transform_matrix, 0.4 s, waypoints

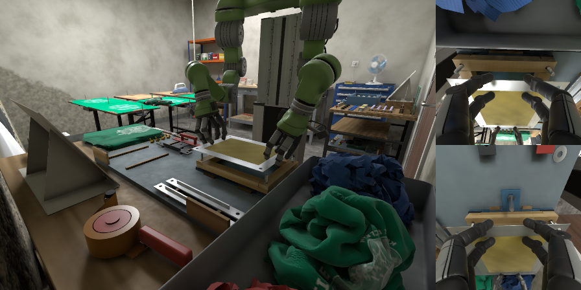R 389 -25 106, 0 32 -95, -100 -1 0, 50, tips 18 -33 146, 18 33 146, -18 33 147, -18 -33 147. L 388 236 107, 0 -34 -94, 100 1 0, 50, tips 18 33 147, 18 -33 146, -18 -32 146, -18 33 146. Base. Camera 960 490 356, -71 -62 -33, -65 76 -1
right matrix: 0.007 -1.000 -0.001 0.389 -0.946 -0.007 0.324 -0.025 -0.324 -0.001 -0.946 0.106; gripper: 0.050; thumb: 0.018 -0.033 0.146; index: 0.018 0.033 0.146; middle: -0.018 0.033 0.147; ring: -0.018 -0.033 0.147
left matrix: -0.007 1.000 0.003 0.388 0.941 0.008 -0.338 0.236 -0.338 0.000 -0.941 0.107; gripper: 0.050; thumb: 0.018 0.033 0.147; index: 0.018 -0.033 0.146; middle: -0.018 -0.032 0.146; ring: -0.018 0.033 0.146
base: 0.000 0.000 0.000

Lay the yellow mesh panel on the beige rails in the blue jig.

right matrix: 0.008 -1.000 -0.004 0.381 -0.940 -0.009 0.341 -0.004 -0.341 0.001 -0.940 0.098; gripper: 0.052; thumb: 0.017 -0.034 0.146; index: 0.018 0.033 0.147; middle: -0.018 0.032 0.147
left matrix: -0.007 1.000 0.001 0.380 0.939 0.007 -0.343 0.248 -0.343 -0.002 -0.939 0.097; gripper: 0.052; thumb: 0.017 0.034 0.147; index: 0.018 -0.034 0.147; middle: -0.018 -0.033 0.146
